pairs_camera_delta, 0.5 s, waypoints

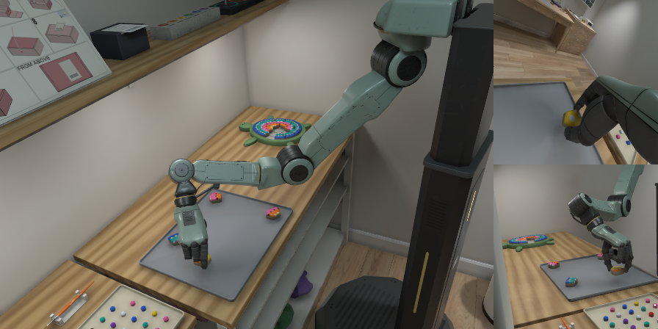R -129 274 1144, 9 85 52, 18 50 -85, 24, tips 19 25 149, 20 84 150, 8 53 80, -14 49 72. Base. Camera 893, -9 -84 -53

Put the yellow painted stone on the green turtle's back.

position x=+31 y=-67 z=+71 rotation rx=+0.0 ry=+20.0 rz=+12.6 grip=-14 thumb thumb_x=+1 thumb_y=+16 thumb_z=-3 index index_x=+2 index_y=-15 index_z=-3 middle middle_x=+0 middle_y=+1 middle_z=-4 ring ring_x=+0 ring_y=+2 ring_z=-4 | base forward=+1 left=+0 turn_left=+0.0
